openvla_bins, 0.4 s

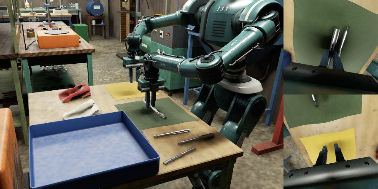R -39 -76 1346, -1 93 38, -92 14 -38, 24. L 39 46 1170, -2 93 37, 92 -13 37, 15. Base. Camera 518, 2 -93 -37

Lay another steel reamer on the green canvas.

127 126 130 128 128 128 55 124 129 137 128 128 128 0 128 128 128
